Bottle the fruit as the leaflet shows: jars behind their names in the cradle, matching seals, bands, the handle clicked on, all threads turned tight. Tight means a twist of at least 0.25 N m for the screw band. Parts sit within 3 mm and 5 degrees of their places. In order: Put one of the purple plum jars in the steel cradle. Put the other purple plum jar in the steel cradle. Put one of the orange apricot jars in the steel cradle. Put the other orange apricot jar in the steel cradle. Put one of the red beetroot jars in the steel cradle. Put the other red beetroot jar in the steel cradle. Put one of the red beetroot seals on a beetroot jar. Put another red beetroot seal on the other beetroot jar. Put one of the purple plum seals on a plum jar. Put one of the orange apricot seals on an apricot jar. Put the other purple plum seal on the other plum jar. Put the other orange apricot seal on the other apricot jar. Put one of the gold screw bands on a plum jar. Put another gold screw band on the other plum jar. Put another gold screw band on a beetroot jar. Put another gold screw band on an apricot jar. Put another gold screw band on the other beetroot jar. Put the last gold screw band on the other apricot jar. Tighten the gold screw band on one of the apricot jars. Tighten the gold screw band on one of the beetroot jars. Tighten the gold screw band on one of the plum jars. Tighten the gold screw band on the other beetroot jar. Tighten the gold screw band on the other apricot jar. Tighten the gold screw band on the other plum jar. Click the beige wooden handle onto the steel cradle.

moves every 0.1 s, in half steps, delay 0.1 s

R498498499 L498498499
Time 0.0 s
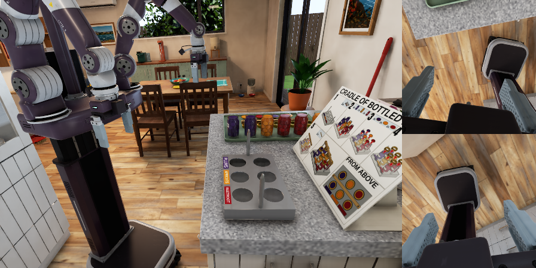C525 R433568399501600500458500409094e396453410 L495555532499600500458499409094e444454515

R498494499 L498492499
R497482500e500482500 L497480500e500482500
R496464499e500464500 L497464500e500464500
R496452499e497456500 L496452499e498456499
R497448500e493456502 L496448499e494456498
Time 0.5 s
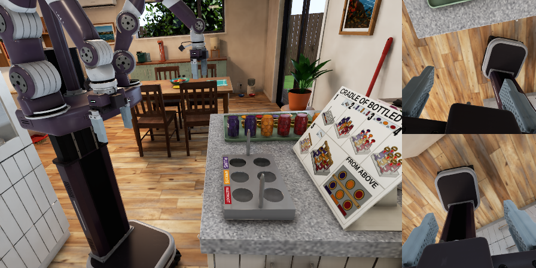C525 R433563399501600500458500409094e396449411 L495549532499600500458499409094e443451515

R498452499e494458501 L498450499e496458499
R498460499e500462500 L498458499e500460500
R498462499e503460500 L498460499e502460501
R498464499e504460498 L498462499e502460501
R497472500e511464496 L497470500e506462502
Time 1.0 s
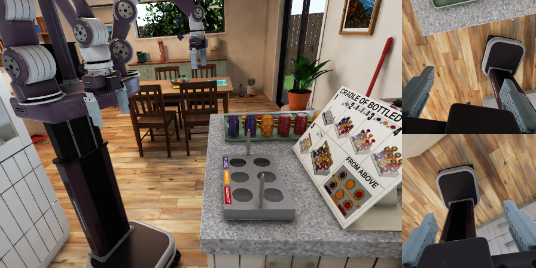C525 R433552399501600500458500409094e395438411 L495538532499600500458499409094e443439515

R497486500e510480497
hold
hold
hold
hold
R509506514500498500484 L504510485501500498484
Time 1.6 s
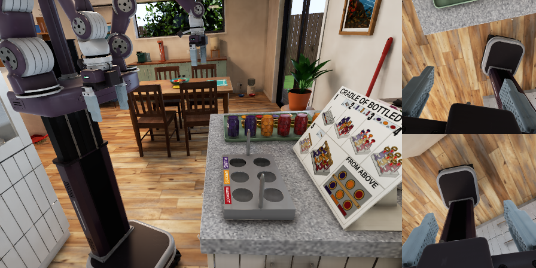C525 R434548399501600500458500409094e396433410 L495535532499600500458499409094e444434515

R524514535 L511524471
R539520554502496501500 L522542457
R551526565503492500500 L531554445
R556530572501492498500 L533560439
R555530573501494498500 L530560440
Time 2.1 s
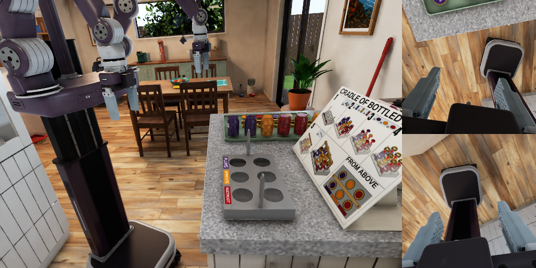C525 R442553410500600500461500408078e405437414 L500543523499600501458500409078e451438512

R553530577501494498500 L529560437
R553528577501492498500 L529560437
R554528575501492498500 L528560439
R556530576503494500500 L529560437
R557530575503494500500 L529560437
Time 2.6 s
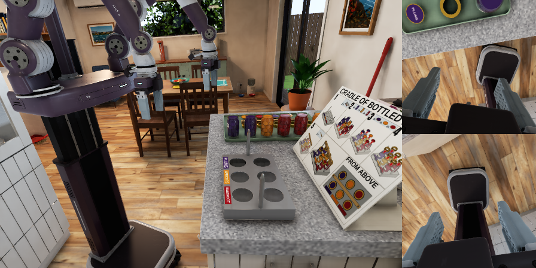C525 R458561431500600499467499406078e419446426 L509561506499600501458500409078e466449505

R555528573502492497500 L528558439
R554528575502492497500 L521546451
R554530575501494498500 L513530465
R554530575501494498500 L506512482
R552528574501492498500
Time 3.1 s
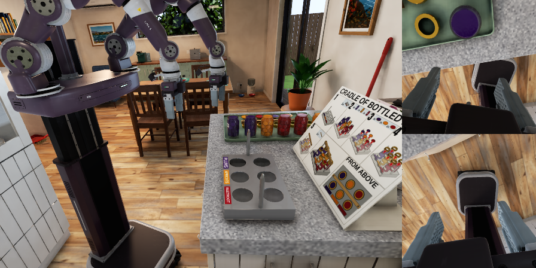C525 R474570451500600499473499404078e431460438 L516575493499600501458500409078e475461497

R542524561 L498496499
R531516543502496497500
R516508522
L497498498
hold
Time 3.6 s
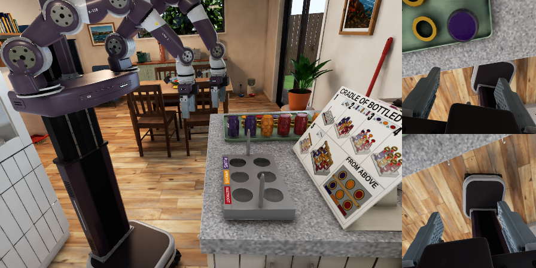C525 R485575465500600499477499403078e436471446 L516576492500600500458500409078e475461496

hold
hold
hold
R496496499 L496496499
hold
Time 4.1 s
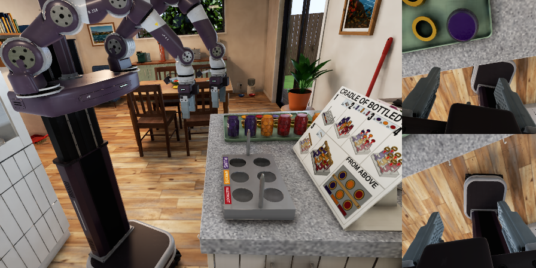C525 R485575465501600500477500403078e436471446 L516576492500600500458500409078e476462496

hold
L496496499
hold
hold
B503501502
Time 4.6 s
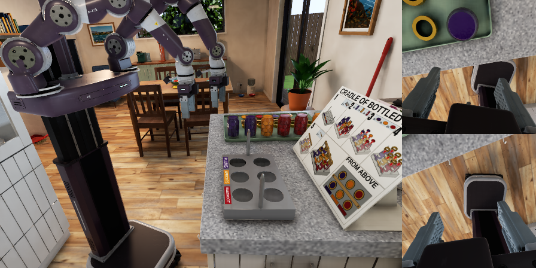C525 R485575465501600500477500403078e436471446 L516575492500600500458500409078e475461496

B512506507
B524512515
B535517522
B544522528
B550525531
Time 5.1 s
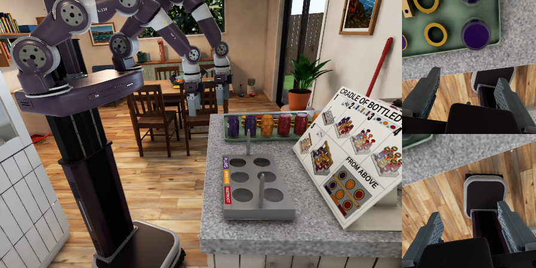C525 R494575470501600500482500402078e448471448 L524574498500600500462501407078e485461501

B552525532
B550525531
B545523529
L490494497500500497500 B537519524
B527513517
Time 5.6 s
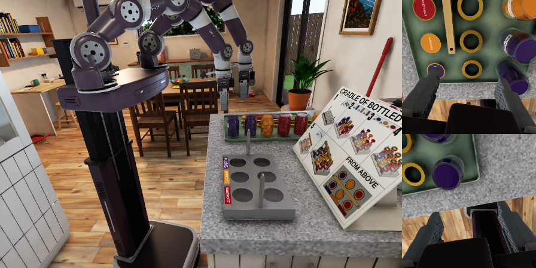C525 R525575486500600500493500400078e479471459 L552576517500600500473500404078e510461515

B515507509
hold
hold
hold
L502500501
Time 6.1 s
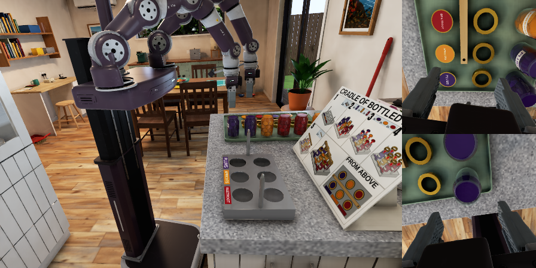C525 R531575491501600500497500400078e488470462 L557575523501600500476500403078e516460519

hold
hold
hold
hold
hold
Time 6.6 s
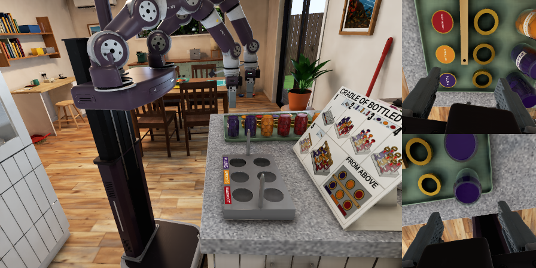C525 R532575491500600500496500400078e488471462 L558576523500600500476500403078e517461520

hold
R503518500
R509538502
R510542500
R508538499500502500500
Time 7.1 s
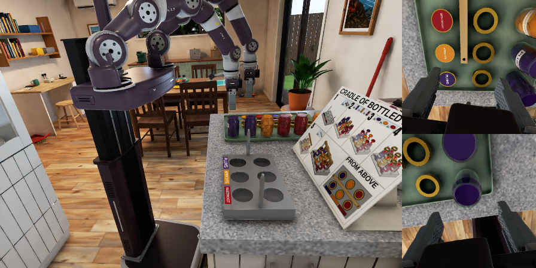C525 R533579491500600500497500400078e489475463 L557575523501600500476500403078e517461519

R501522498
hold
hold
hold
R498508499
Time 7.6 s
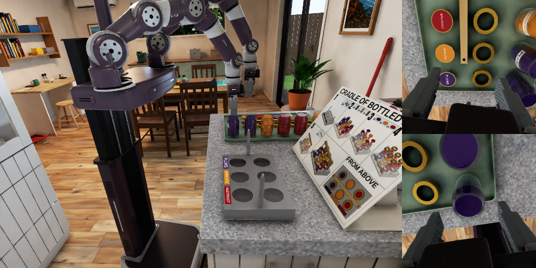C525 R534585491500600500496500400078e491479464 L557575523501600500476500403078e516461519

R498520499
R498534499
R498542499
R498542499
R498536499
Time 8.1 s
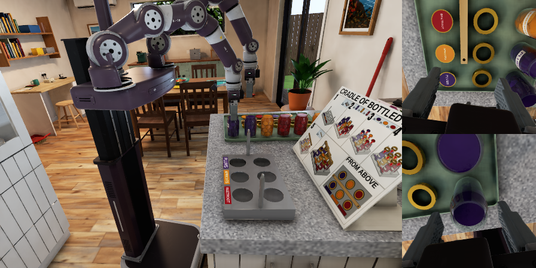C525 R534592491500600500496500400078e493485465 L558575523501600500476500403078e516461519

R498522499
R498510499501500498472
hold
R497498498500502500500
hold
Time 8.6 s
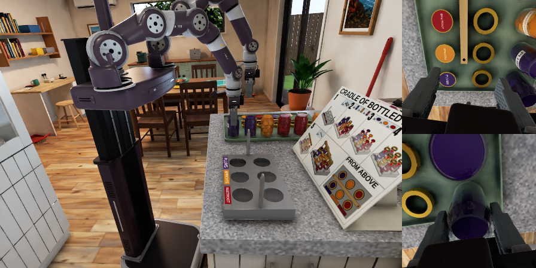C525 R534598491500600500496500400057e494490465 L558575523501600500476500403078e516461519

hold
hold
R498498499501500498490
hold
R498498499500500500500
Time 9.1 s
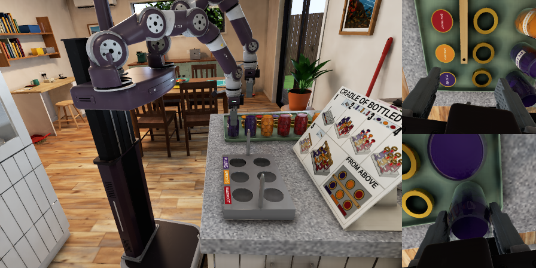C525 R534598491500600500495500400057e494490465 L557575523501600500476500403078e516461519

hold
hold
R497486498
R497470498
R498442499
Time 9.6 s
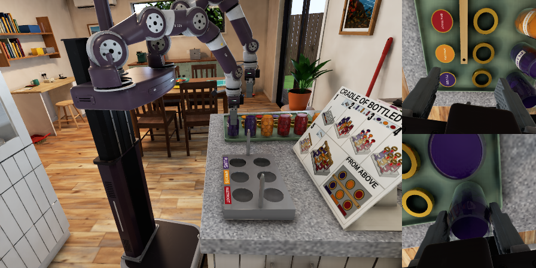C525 R534596491500600500495500400057e493489465 L558575523500600500476500403078e516461519

R498416499
R497396500
R496388499
R497388498
R499392492 L498498493
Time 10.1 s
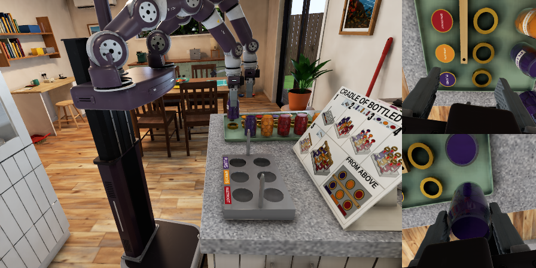C525 R534575491501600500495500400057e489473462 L557575523500600500476500403078e516461519

R506422462 L496504472
R512454430 L494512448
R518480406 L492520424
R519490394500500500500 L491524408
R520494390 L490524403
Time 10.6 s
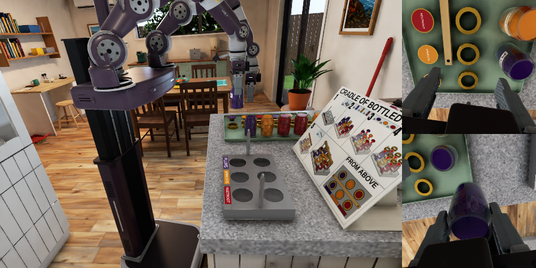C525 R537558478500600500495500400057e486460452 L557578513500600500477500403078e518463513

R520496390 L490522406
R520496390 L491520418
R518496392 L491516438
R520496390 L493508465
R521498391 L497500488
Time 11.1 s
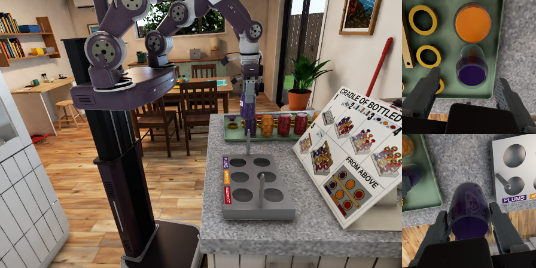C525 R544558445500600501495501400057e489457436 L555585489500600501476501403078e519468498

R521498391
R519496394500500500500
R516496408
R514496428
R507496460
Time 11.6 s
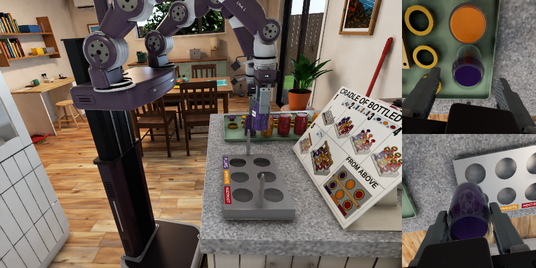C525 R549558418500600501495501400057e492459421 L555585488501600500476500403078e518468497

hold
R497496500
hold
hold
hold
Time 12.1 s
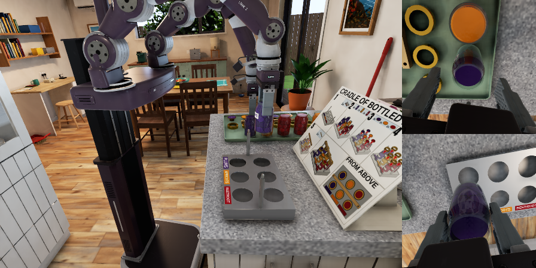C525 R550558414500600500495500400057e493460418 L555585489501600500476500403078e518468498

L494506501
L492514501
L489524502499500502500
L489534502
L493544502
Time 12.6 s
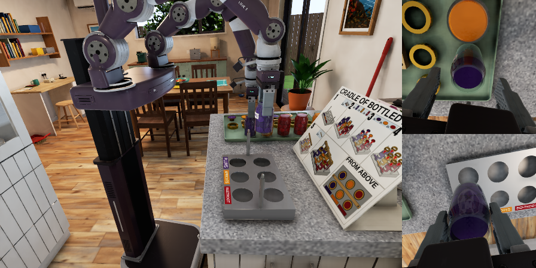C525 R550558414500600500495500400057e493460418 L553589489499600500476500403078e520470497

L497548500
L497536500
L497518500501500498472
L497506500
L497500500498502499500
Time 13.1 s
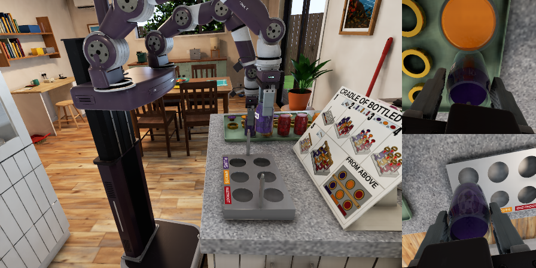C525 R550558414500600500495500400057e493460418 L553599489500600500476500403056e523479497

hold
hold
L497500500500500500491
hold
R497500500 L497498500
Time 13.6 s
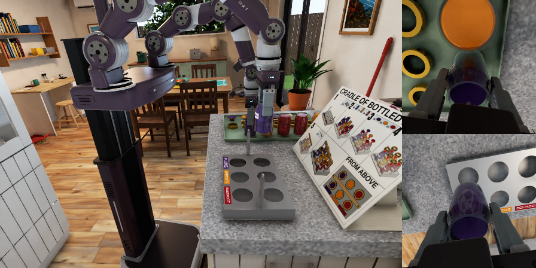C525 R550558414500600500495500400057e493460418 L553599489500600500476500403056e523479497

R496520502 L497490500
R497544500 L497476500
R497568500 L498450499501498498500
R497582500 L498428499
R496574499 L498404499500496500500
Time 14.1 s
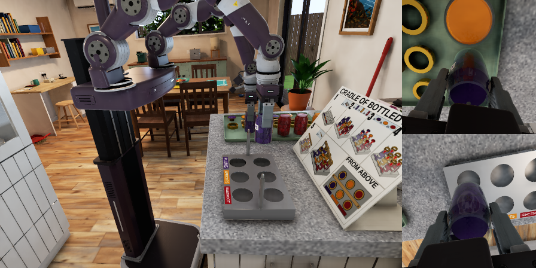C525 R550571415500600500495500400057e496466418 L553592489500600500476500403056e521474497

R496554499 L497390500500494500500
R494528501 L497386500500492500500
L495390496500492500500
L484410478500492500500
L471436456500494500500
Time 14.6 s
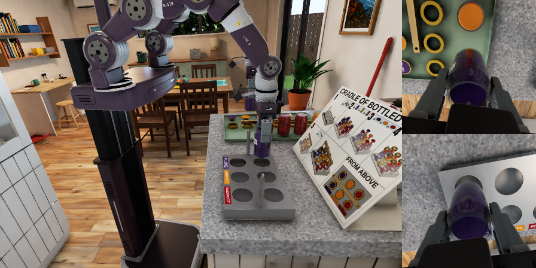C525 R550581415500600500495500400057e501474418 L552564488501600500483500402056e510455500

L456466432500494500500
L443486413500492500500
L439496405499492502500
L439496405499494502500
L438496406499494502500
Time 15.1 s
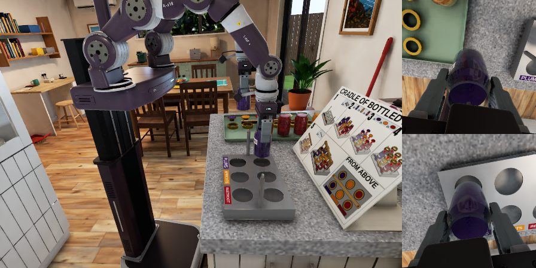C525 R550581414500600500495500400057e501475418 L539559467500600501490501401056e499448490

L440496410499492502500
L450496426
L465496447498496499500
L479496472
hold
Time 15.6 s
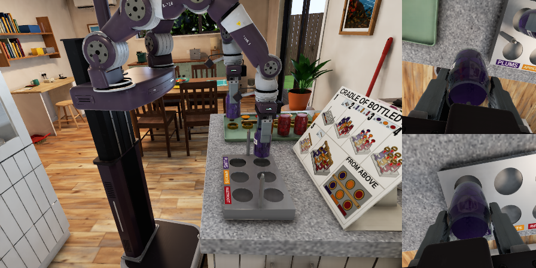C525 R550581414500600501495501400057e501474418 L527558448501600501495501400056e492449479

hold
hold
hold
hold
R498496503
hold
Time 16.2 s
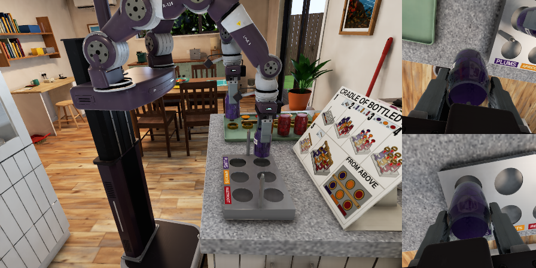C525 R550581414500600500495500400057e501474418 L527558448500600500495500400056e492449478

hold
hold
R497504500
R499516502
R499526502
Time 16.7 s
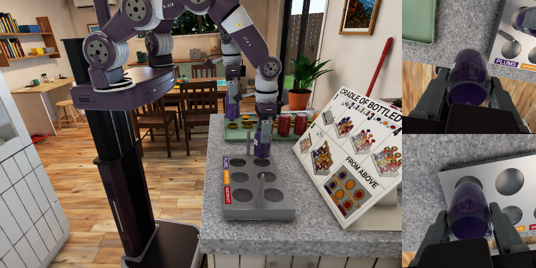C525 R550583415500600500495500400057e501475418 L527558448500600500495500400056e492449478

R499530502
R500532500498500499500
R499532502
R496536502
R499536502
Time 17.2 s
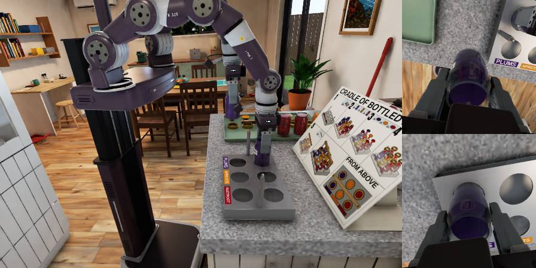C525 R551593415500600500495500400057e503483418 L527558448500600500495500400056e492449478

R497526500
R496512502
R496502502
hold
hold
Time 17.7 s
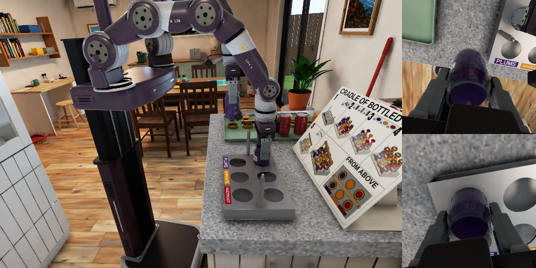C525 R551598415500600500495500400057e505488418 L527558448500600500495500400056e492449478

hold
R497500500500502500510
hold
hold
R499496502
R499484502
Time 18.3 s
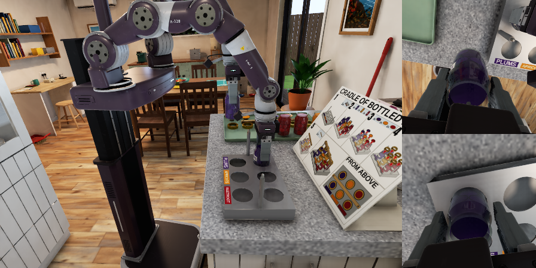C525 R551598415500600499494500400067e505488418 L527558448500600500495500400056e492449478

R499472502
R496456502
R497440500
R497424498
R496418489 L498496499
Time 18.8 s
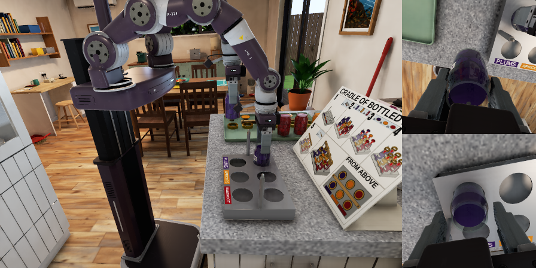C525 R551589415501600500494500400067e503481418 L527558448500600500495500400056e492449478

R489436462502500501500 L500496480
R480462430 L501496458
R476482408 L504496431
R475496397 L505498409
R473498393 L507498400
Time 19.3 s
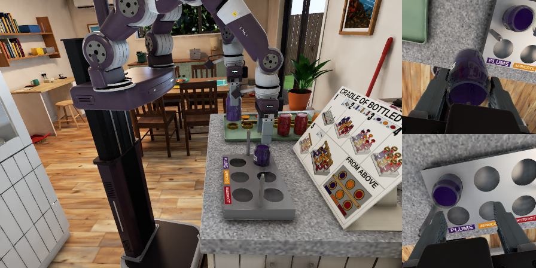C525 R547576401501600500494500400067e497470410 L527558439500600501495501400056e492452473

R472498397 L506500405497502500500
R478498419 L502510427
R485498444 L501526451
R492496474 L500546477
L501560496
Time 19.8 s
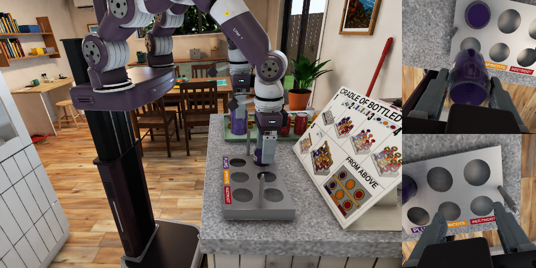C525 R541576377500600501494501400067e494471396 L529561417500600501494501400056e494465461

R498498503498498499500 L499566504
L498562506
L498550503
L498532503
L496514505
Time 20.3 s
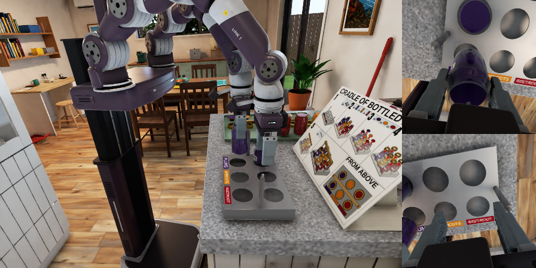C525 R541576375501600500495500400067e493471395 L529579415500600500494500400056e497476457

hold
L499496504
hold
hold
hold
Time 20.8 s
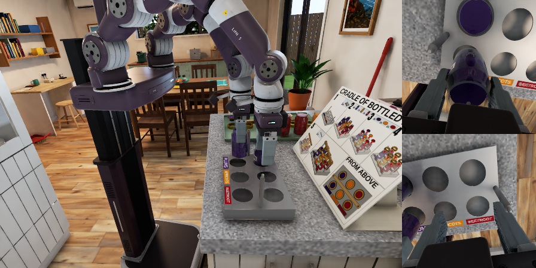C525 R541576375501600500495500400067e493471396 L529582415500600500494500400056e497477456

hold
R499498504 L498494506
hold
L499496504
hold
hold
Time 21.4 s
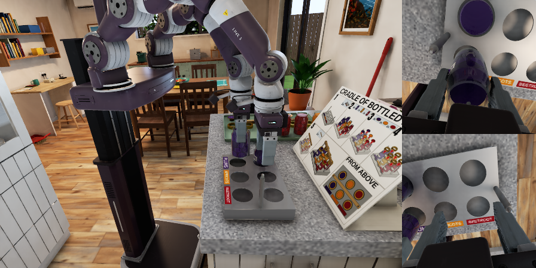C525 R541576375501600500495500400067e493471396 L529581416500600500494500400056e497477456

L495506504
L491518506
L490528507
L490532507
L492532507
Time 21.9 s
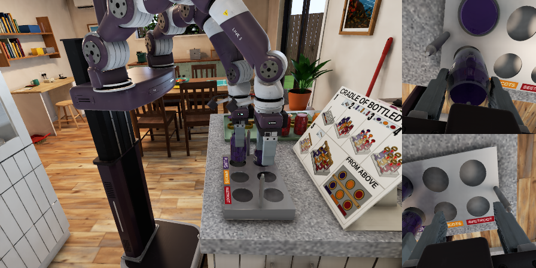C525 R541576375501600500495500400067e493471396 L528587416500600500494500400056e497480456

L495530504
L498536503
L499540502
L498530503
L499516502
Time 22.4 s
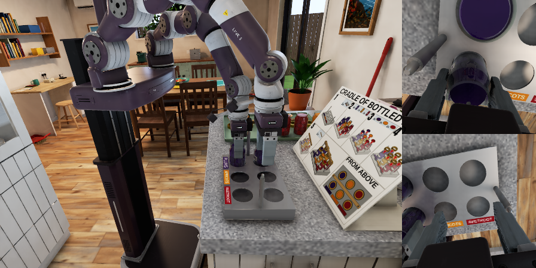C525 R541576375501600500495500400067e493471396 L527598417500600500494500400056e499488454

hold
L498500503
hold
hold
L498502503500502500510
L498500503
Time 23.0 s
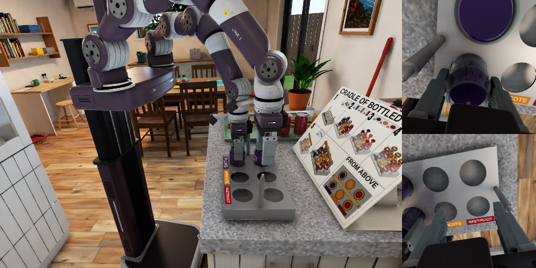C525 R541576375501600500495500400067e493471396 L528599416500600500494500400056e499490453

hold
L499494502
L499486502
L498474503
L498456503
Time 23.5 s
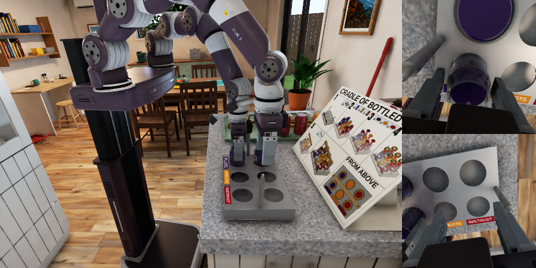C525 R541576375501600500495500400067e493471396 L527598416500600500493500400066e499489453

L498440503
L501426506500502500500
L505420514500504500511
L518438536500504500500
L535462561500504500500
